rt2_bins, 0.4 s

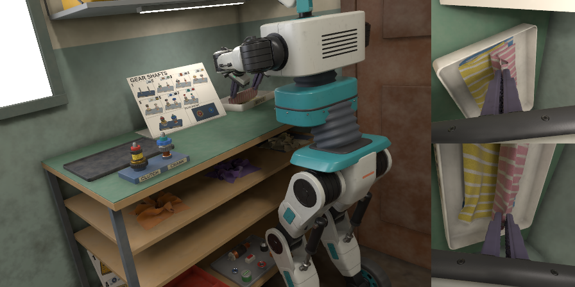R 757 -305 77, 57 2 -82, 79 23 56, 8. L 701 -112 76, 61 -16 -78, 79 24 57, 3. Base. Camera -799 937 429, 81 -49 -31, -55 -83 -14

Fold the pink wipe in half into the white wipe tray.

0 111 123 114 123 146 128 245 111 123 114 125 146 128 244 128 128 128
